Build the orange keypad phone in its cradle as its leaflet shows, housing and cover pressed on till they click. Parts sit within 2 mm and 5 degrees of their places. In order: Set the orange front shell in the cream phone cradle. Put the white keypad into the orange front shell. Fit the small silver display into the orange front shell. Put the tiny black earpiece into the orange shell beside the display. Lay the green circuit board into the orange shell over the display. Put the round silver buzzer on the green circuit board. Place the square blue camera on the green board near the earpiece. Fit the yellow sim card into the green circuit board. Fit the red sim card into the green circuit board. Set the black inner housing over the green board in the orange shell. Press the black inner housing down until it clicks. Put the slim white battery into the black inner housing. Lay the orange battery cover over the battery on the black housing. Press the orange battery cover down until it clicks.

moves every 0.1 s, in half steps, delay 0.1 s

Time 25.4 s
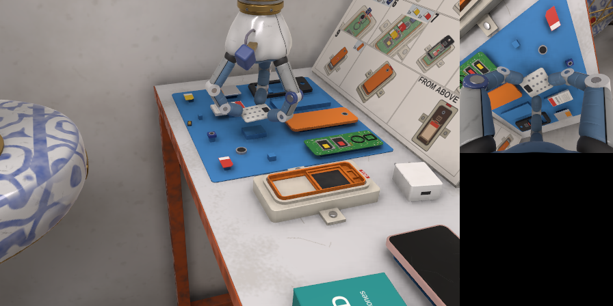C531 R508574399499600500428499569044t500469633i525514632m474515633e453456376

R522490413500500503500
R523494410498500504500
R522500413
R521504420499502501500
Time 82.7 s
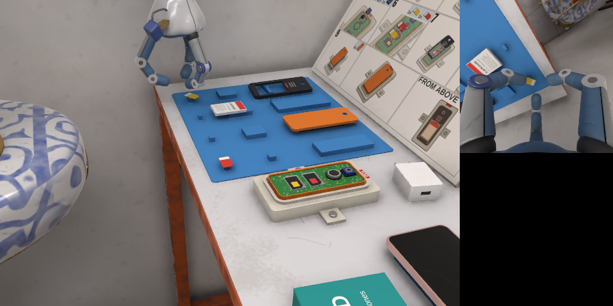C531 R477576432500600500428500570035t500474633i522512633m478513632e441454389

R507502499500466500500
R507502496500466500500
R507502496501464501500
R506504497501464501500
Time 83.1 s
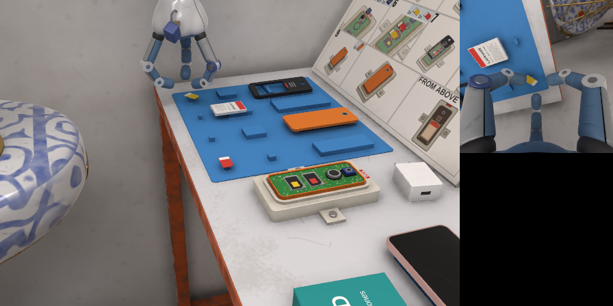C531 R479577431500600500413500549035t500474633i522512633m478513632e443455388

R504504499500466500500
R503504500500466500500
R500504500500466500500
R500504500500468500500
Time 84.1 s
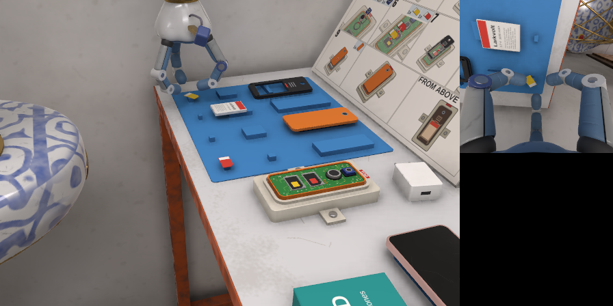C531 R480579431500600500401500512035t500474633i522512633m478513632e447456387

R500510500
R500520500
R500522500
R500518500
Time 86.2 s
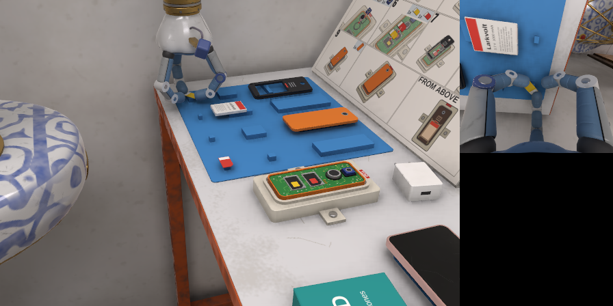C531 R480583431500600500401500513023t500479633i515509632m483511632e449458389

R501476499
R501478499
R500486500
hold
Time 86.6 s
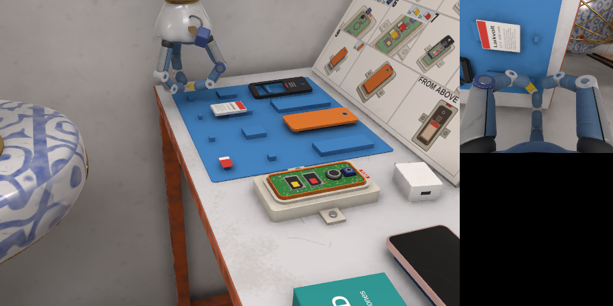C531 R480578431500600500401500513022t500479633i514509631m483511632e447456387

R500498500
R500498500
hold
hold
R509488483499510501500
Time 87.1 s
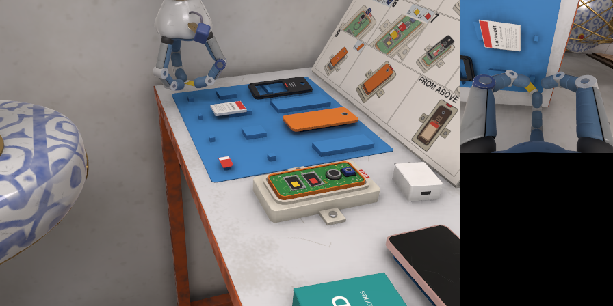C531 R480577431500600500401500513022t500479633i514509631m483511632e447456386

R518476464496518504500
R529474440494520505500
R538480423494520505500
R541486415494520505500
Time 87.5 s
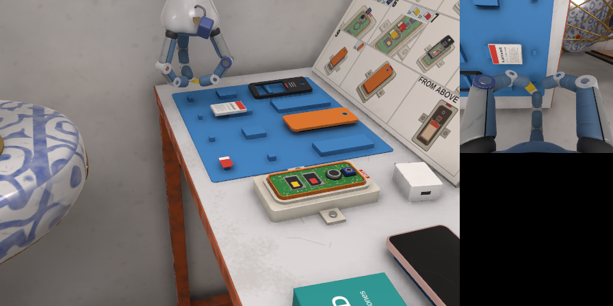C531 R484573424497600497403498523022t500479633i514509631m483511632e446454382

R544490412494520505500
R545494414494520505500
R544496412494520505500e513504482
R545496411494520505500
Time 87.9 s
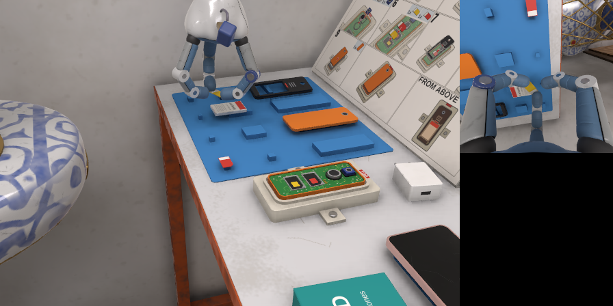C531 R493571404492600495408495538022t500479633i514509631m483511632e448453375

R544498412494520505500
R544502412494520505500
R544502412494520505500
R542504414496520507500
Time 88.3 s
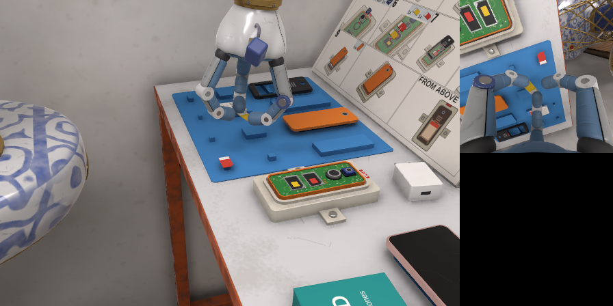C531 R503571385487599493415492552022t500479633i514509631m483511632e453455371

R541506418496520507500
R536508430496520507500
R527510444496518507500
R520514460497518506500
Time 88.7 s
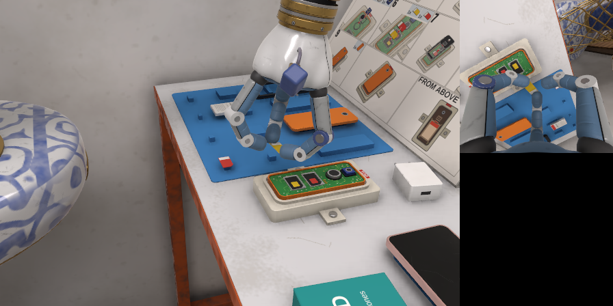C531 R512572367480598493425489565022t500479633i514509631m483511632e461460365

R514514474497518506500
R506508489497512503500
R501504499
hold
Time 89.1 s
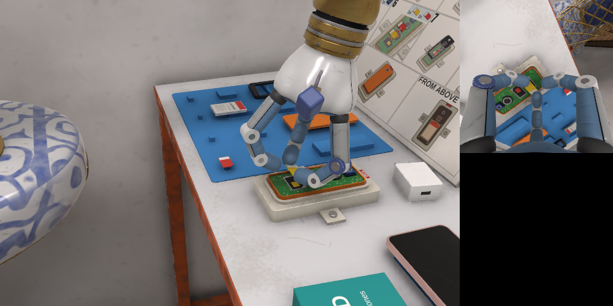C531 R515575360475597493434488574022t500479633i514509631m483511632e466464363

hold
R500508500
R500516503
R500516503501500501500
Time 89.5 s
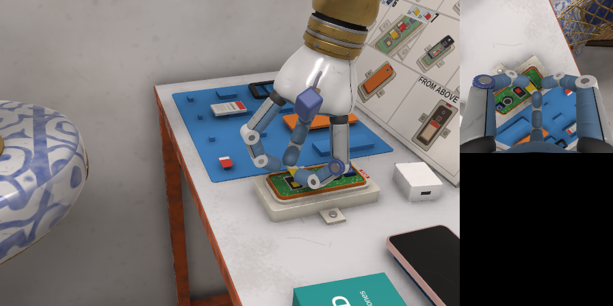C531 R515576361475597493434488574022t500479633i514509631m483511632e466464363

R499514501
R500508500501500499500
R500504500
hold
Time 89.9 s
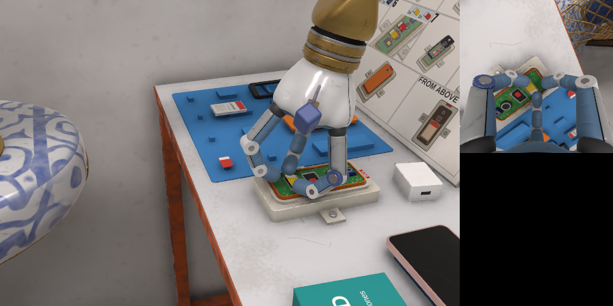C531 R515579361475597494434487574022t500479633i514509631m483511632e468466363

R503500500
hold
hold
hold
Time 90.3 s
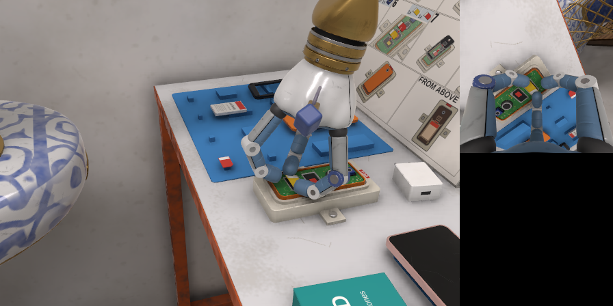C531 R515579361475597494434488574022t500479633i514509631m483511632e468466363

Ri501500500m501498499
Rt500499500i503501501m499499500
Rt500497500i506503501m496501500
Rt500496500i506503501m496501500
Rm496502500
hold
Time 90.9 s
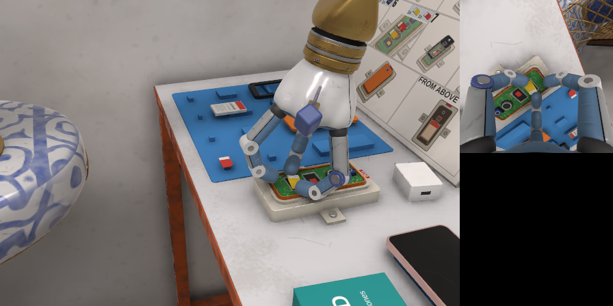C531 R515579361475597494434488574029t500477633i519511632m481511632e468466363

hold
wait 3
R500498500t500499501
R500494500
R501486501503500492500
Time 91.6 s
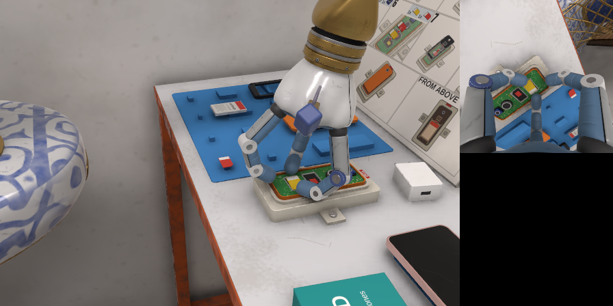C531 R515579361475597494434488574033t500476633i521512633m478513632e468466363

R504480502505498482500
R501480501505498479500t500501499
R503484503505498479500
R504488502505500479500
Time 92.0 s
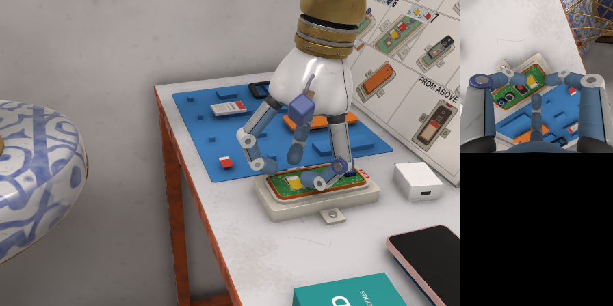C531 R516576361484599496432492573033t500475633i521512633m478513632e462461362

R503492500505500479500
R503496500
R501498501502500496500
R500500500
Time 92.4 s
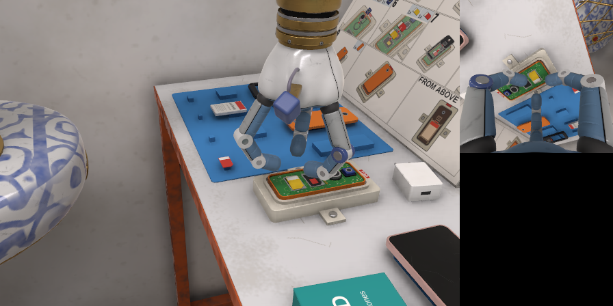C531 R517573362500600500431500572033t500476632i521512633m478513632e456457361

hold
hold
R500494500
R500490500
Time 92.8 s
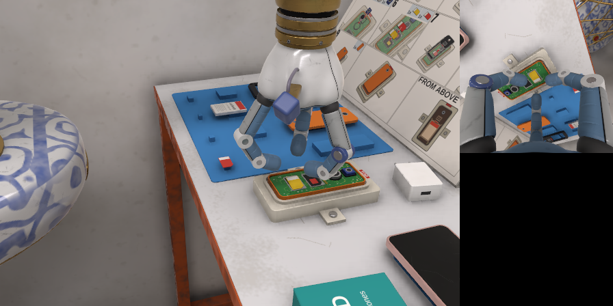C531 R517573362500600500431500572033t500476632i521512633m478513632e456457361

R500492500
hold
hold
Rt500497500i503502500m498501500
Rt500492501i507505501m493504501
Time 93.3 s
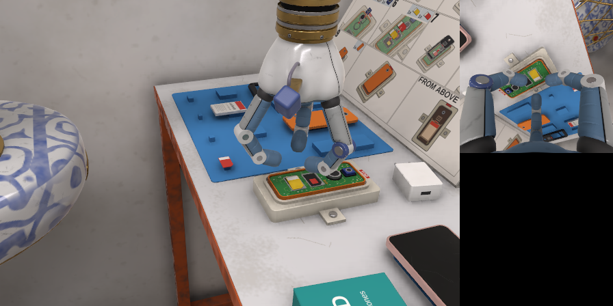C531 R517572362500600500431500572033t500476632i521512633m478513632e455456361

Rt500489506i512507508m489506508
Rt500484513i512507512m486508513
Rt500483512i515509511m484509512
Rt500482507i516509506m485509506
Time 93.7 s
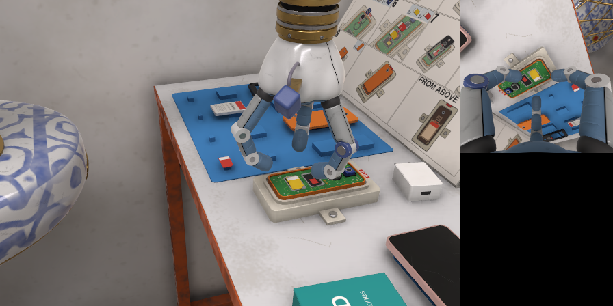C531 R517572362500600500431500572058t500464639i532519640m468519640e455456361

Rt500483502i516509502m485509502
Rt500483500i516509501m485509501
Rt500481499i516509500m484509500
Rt500484500i516509500m484509500
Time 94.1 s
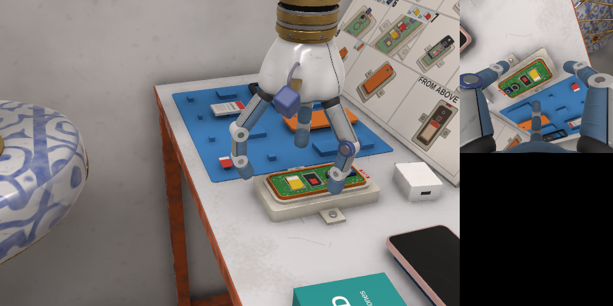C531 R517572362500600500431500572102t500441647i551530647m449530647e455456361

R499498499t500485501i515508500m485508500
R497494491497500500500
R496492484496500501500t500494500
R494494479496500501500
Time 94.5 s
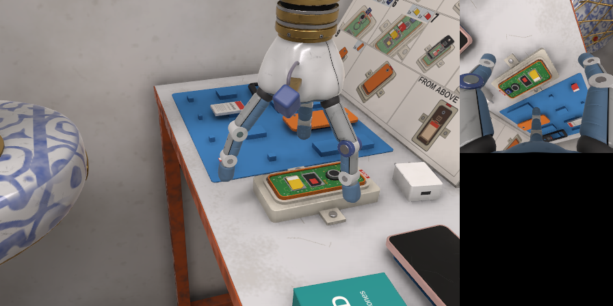C531 R517572361500600500431500572142t500422647i569540647m431540647e455456361

R491496470496500501500
R488496464494500503500
R488498464494500503500
R490500469496500501500
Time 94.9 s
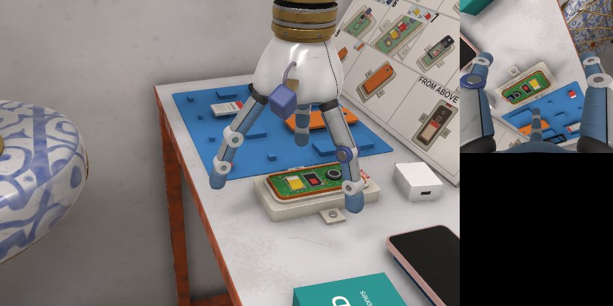C531 R515570354499600496431502572142t500418647i571541647m429541647e453455360

R491502470496500501500
R491504473493500501500
R492504477493500501500
R493504481494500503500
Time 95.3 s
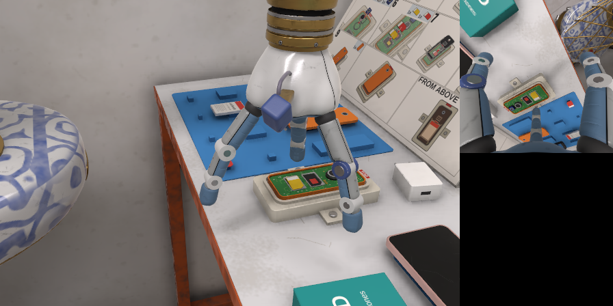C531 R513571348498600492431504572142t500418647i571541647m429541647e453455359

R496504484496500501500
R497506491496500501500
R499506496496500501500
R500506497
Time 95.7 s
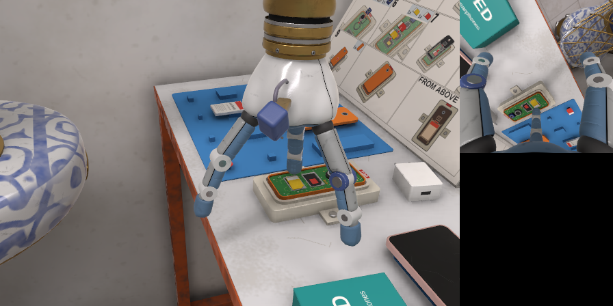C531 R512572344496599488431506572142t500418647i571541647m429541647e454455359

hold
hold
hold
R500502503
R499504501
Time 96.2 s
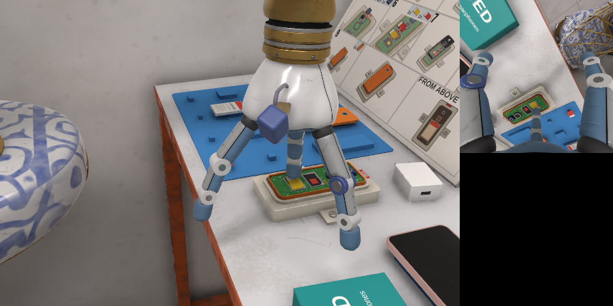C531 R512573344496599487431507572142t500418647i571541647m429541647e454456359

R500504500
R500504500
R500504500
R500500500
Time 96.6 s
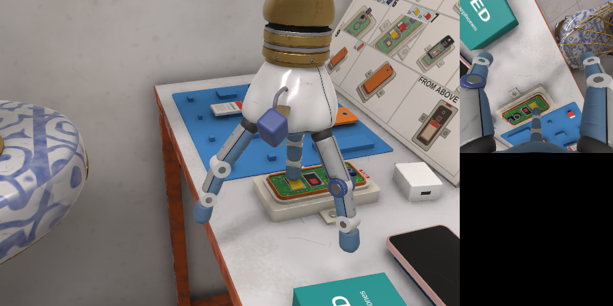C531 R512573344496599487431507572142t500418647i571541647m429541647e455456359

hold
Rm501500500
Rm501500499
hold
hold
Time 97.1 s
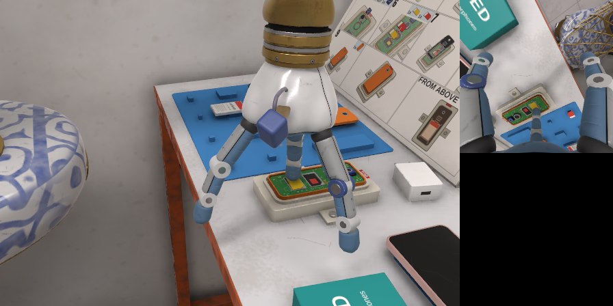C531 R512574344496599487431506572142t500418647i571541647m429541647e455456359

hold
R497500500
R496500498
R496500498m500500501
hold
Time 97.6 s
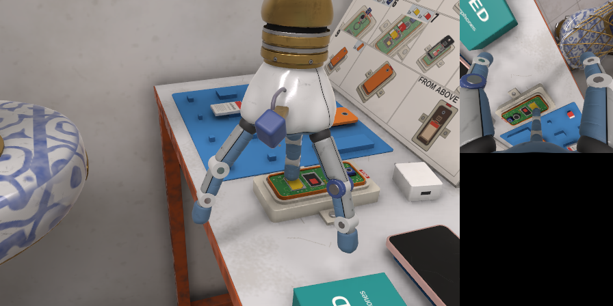C531 R511574344496599487431507572142t500418647i571541647m429541646e454456359

hold
hold
R500494500
R500488500
R499480499
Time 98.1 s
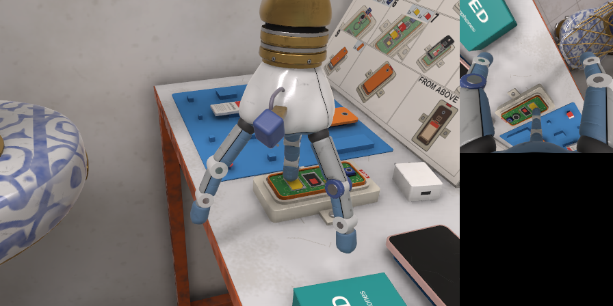C531 R511573344496599487431507572142t500418647i571541647m429541647e454456359

R500472500499500501500
R500478500
R500490500
hold
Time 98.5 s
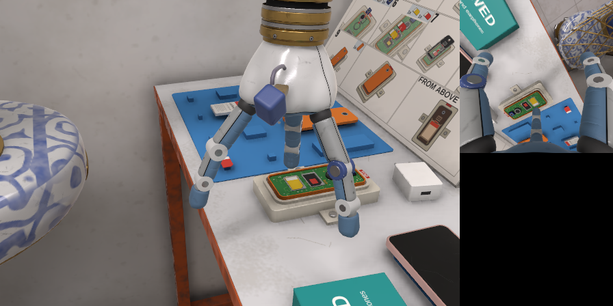C531 R511568344496599487431507572142t500418647i571541647m429541647e451454359

hold
hold
R499496501t500505500i495498500m505497500
R497492506501498499500t500511500i490495500m509494500
R495492510t500511500i490495500m509495500
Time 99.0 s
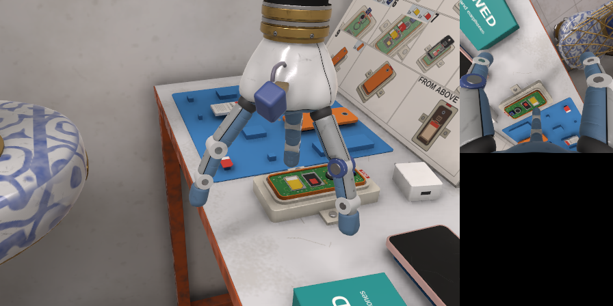C531 R511568344496599487431507572142t500418647i571541647m430541647e451454359

R494492511501500499500t500509499i491495499m509495499
R494494514503500500500t500506499i491495499m509495499
R491494517t500505500i491495500m509495500
R488496519503500500500t500506500i490494500m510494500
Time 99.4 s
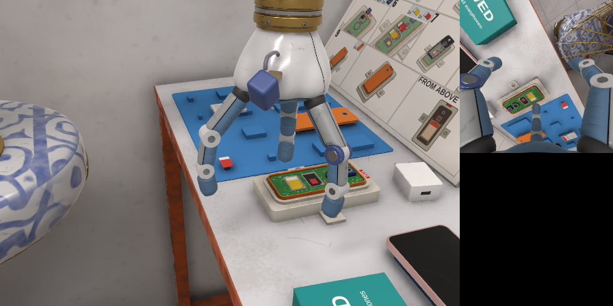C531 R510566347497599488430506571116t500433646i557533647m443533647e449453360

R488496522t500507500i489494500m510494500
R489496524501498499500t500508500i490494500m510494500
R488498525t500508500i490494499m510494499
R486500526503500500500t500508500i490494495m510494495
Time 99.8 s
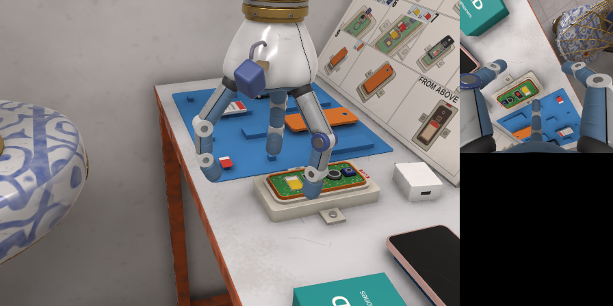C531 R507565351497599489430506571092t500441647i545526647m455526647e446451361

R486500526503500500500t500508500i490494491m510494491
R486502526t500509500i489494487m511494487
R486502526503500500500t500510497i490494491m510494491
R488502525t500512492i491495495m509495495
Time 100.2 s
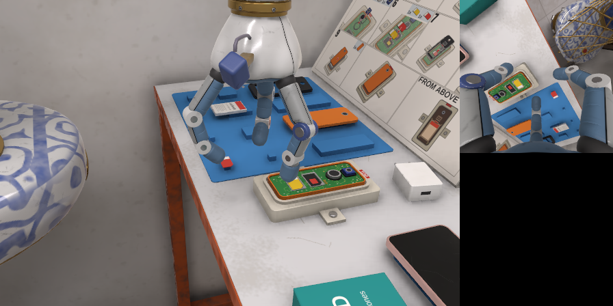C531 R504566357498600491430505571064t500451647i531518638m469518638e444450362

R488502525503498500500t500512489i497498499m503498499
R486504526t500512489i497498499m504498499
R486506526501500499500t500510493
R486506526501500499500t500508497
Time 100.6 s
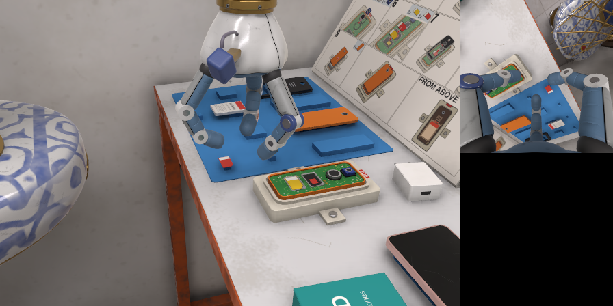C531 R501566363498600492429504570043t500467636i524514633m476514633e442450363

R488506525503500500500t500496504i497498499m503498499
R488508525t500493503i499499500m501500500
R488510525503498500500t500499499
R488510522t500504497
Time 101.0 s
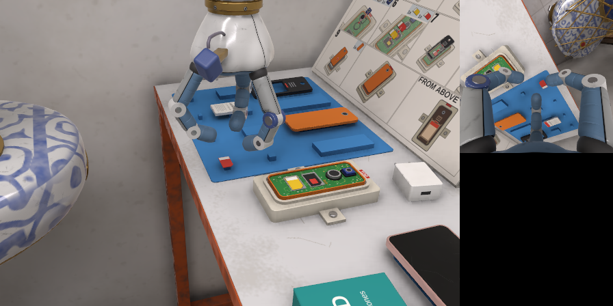C531 R498568369498600494429503571038t500468636i522512632m479512632e441449365

R488510519m499500500
R490512518501500499500t500503499
R492512518t500503499
R492512515503500500500
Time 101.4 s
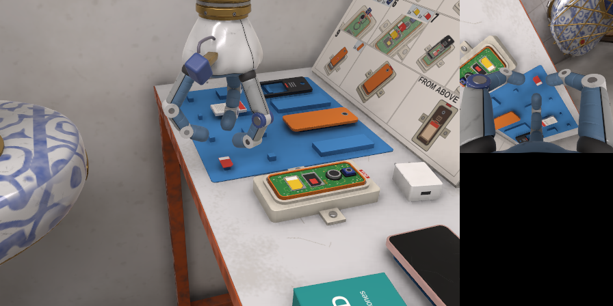C531 R496571374499600495429503570036t500472633i522512632m478513632e441449366

R493514513
R494514511503498500500
R495512510
R497512506501500499500
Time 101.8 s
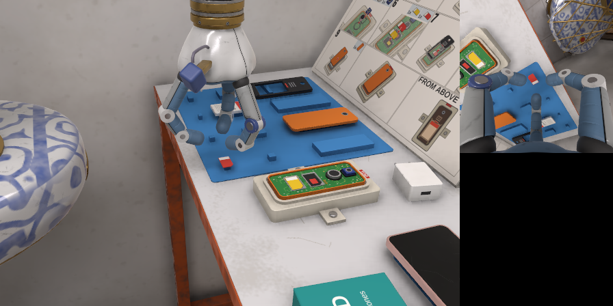C531 R494574377499600496428502570034t500474632i522512632m478512632e443450367

R497512506503500500500
R498512504503500500500
R499510501501500499500
R499508501501498499500
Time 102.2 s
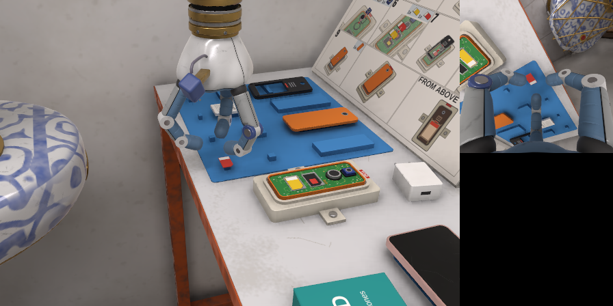C531 R494576378499600498428501569034t500474632i522512632m478512632e444451367

R500508500
R500506500503500500500
R500504500
R500502500501500499500
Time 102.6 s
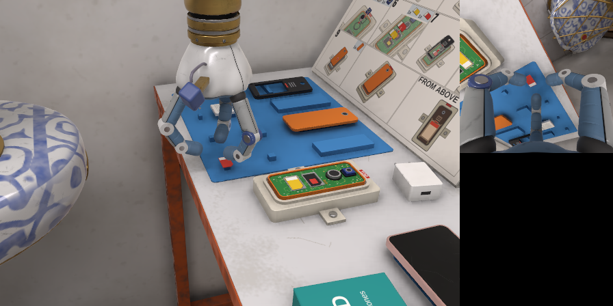C531 R494578378500600499428500569034t500474632i522512632m478512632e445451367

R500502500
R500502500
hold
hold
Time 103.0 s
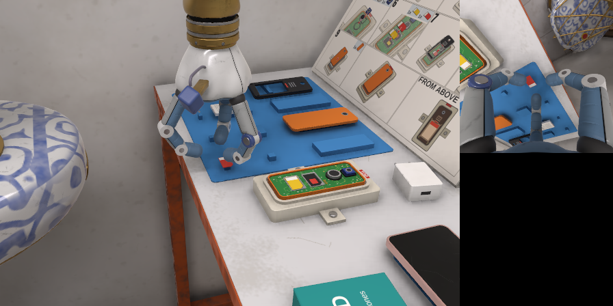C531 R494579378500600500428500569034t500474632i522512632m478512632e446451366

hold
R500510500
R501520499
R501520499
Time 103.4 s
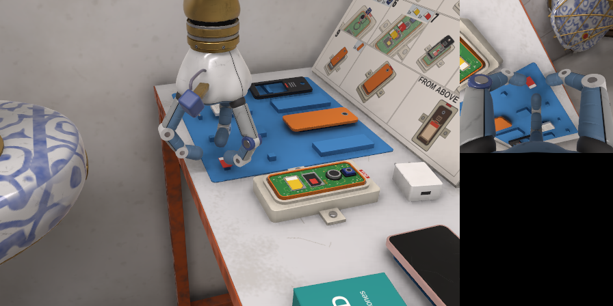C531 R494580378500600500428500569034t500474632i522512632m478512632e446452367

R500516500
R500510500
R500506500
hold
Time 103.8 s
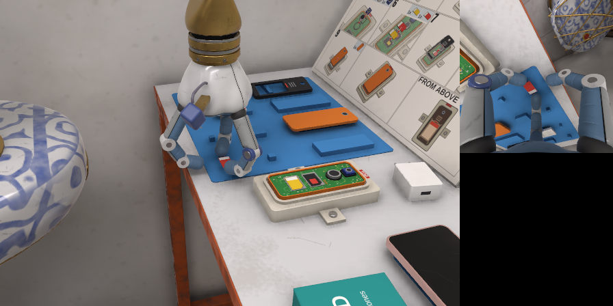C531 R494584378500600500428500569034t500474632i522512632m478512632e450453367

hold
Rt500502500i498499500m502499500
Rt500504500i496498500m504498500
Rt500504500i496498500m504498500
Rt500504500i496498500m504498500
Rt500503500i496498500m504498500
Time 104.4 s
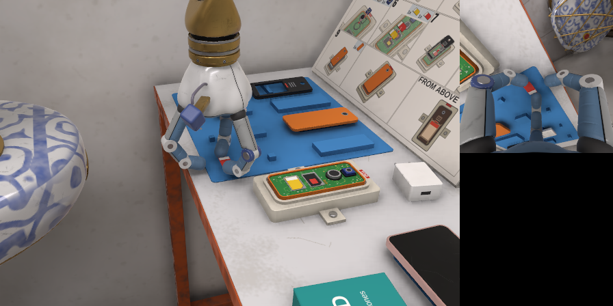C531 R494584378500600500428500569028t500478632i519511632m481511632e450454367

Rt500503500
Rt500501500m500499500
Rt500500499i499499499m502499499
Rt500501499i498499499m503498499
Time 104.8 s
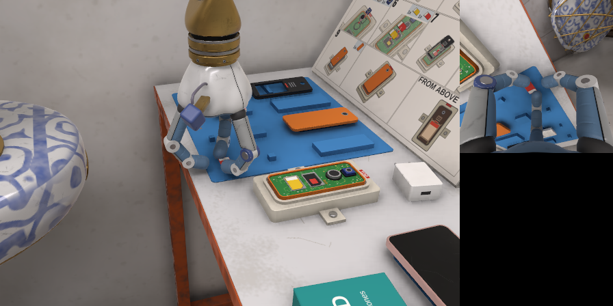C531 R494584378500600500428500569021t500480633i515509632m484510633e450453367

hold
hold
R501496499
R501492499
